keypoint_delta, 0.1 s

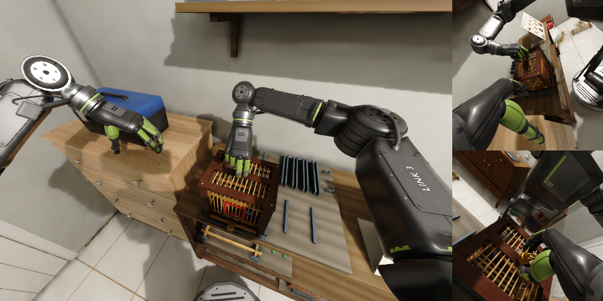R 55 371 330, 0 100 1, -17 1 -98, 34, tips 15 22 124, 24 71 125, 6 71 126, -10 40 66, -21 39 60. L -256 290 327, 0 100 0, -100 0 -9, 96, tips 15 12 123, 21 -106 124, 4 -106 125, -13 -107 122, -28 -104 102. Base. Camera 1425, 0 67 74, 100 0 0

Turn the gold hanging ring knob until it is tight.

R500500500499500496500500505t500502500i500498500m500498500r500500499l500500500 L500500500 B500500500
